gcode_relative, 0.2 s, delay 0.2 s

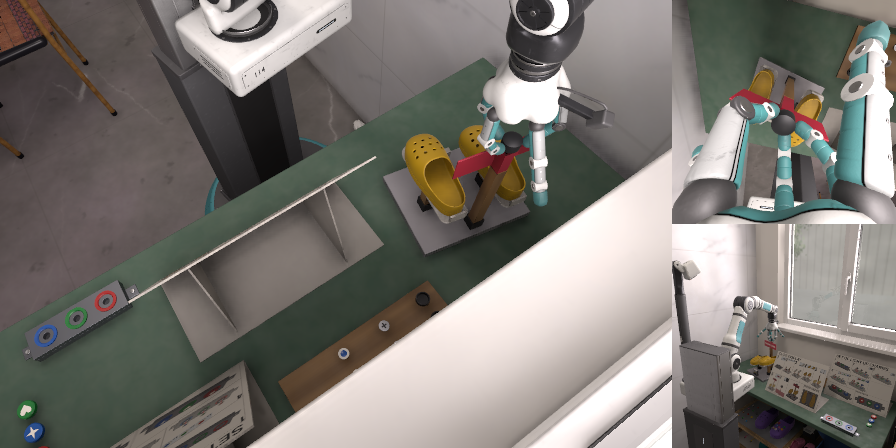R 652 75 297, 7 8 -99, -78 -62 -11, 27, tips 0 -23 147, 106 -34 136, 13 17 147, -12 17 147, -107 -35 134. Camera 800 -388 867, -36 28 -89, 68 73 -5

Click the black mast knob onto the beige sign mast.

G91 G1 X0.4 Y0.1 Z-0.5 A0.0 B0.0 C0.0 S23.5
